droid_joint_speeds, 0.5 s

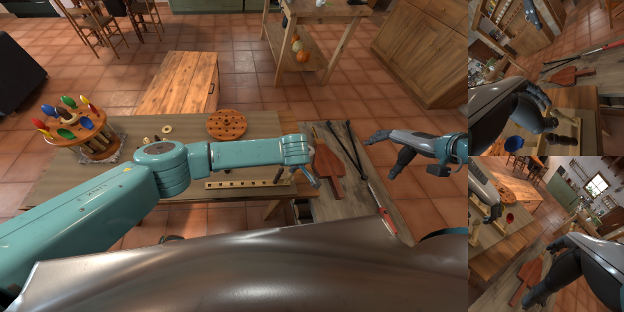R joints -37 45 50 130 62 -73 2, 295 -469 266, 0 0 -100, 100 0 0, 96, tips 15 -12 123, 21 106 124, 4 106 125. L joints 61 -20 -92 69 33 -60 46, 344 -259 172, 0 1 -100, -62 79 1, 28, tips 15 -26 124, 21 -68 125, 4 -68 125. Torso joints 420. Base. Camera 103 -9 682, 52 -7 -85, -13 -99 0

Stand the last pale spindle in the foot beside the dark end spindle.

[0.00, 0.00, 0.00, 0.00, 0.00, 0.00, 0.00, 0.00, 0.000, 0.000, 0.000, 0.000, 0.000, 0.000, 0.000, 0.000, 0.000, -0.09, -0.04, -0.05, -0.16, -0.05, 0.13, -0.03, 0.71, 0.000, 0.000, 0.000, 0.000, 0.000, 0.000, 0.000, 0.000, 0.000, 0.000, 0.000, 0.000, 0.000]
